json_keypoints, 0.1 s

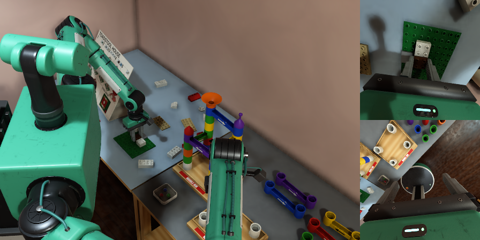R 484 -129 368, 0 0 -100, 0 -100 0, 110. L 240 526 30, 0 0 -100, -83 -56 0, 30. Base. Camera 308 -762 1234, 7 75 -65, 100 -8 2
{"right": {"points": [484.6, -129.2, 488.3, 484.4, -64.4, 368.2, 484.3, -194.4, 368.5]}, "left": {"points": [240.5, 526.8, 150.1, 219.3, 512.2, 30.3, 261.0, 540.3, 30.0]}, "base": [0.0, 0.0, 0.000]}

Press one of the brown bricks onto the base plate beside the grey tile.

{"right": {"points": [484.3, -129.5, 488.4, 484.1, -64.5, 368.4, 484.0, -194.5, 368.4]}, "left": {"points": [239.6, 526.6, 148.9, 222.8, 515.1, 29.0, 255.4, 537.0, 28.8]}, "base": [0.0, -0.1, 0.000]}
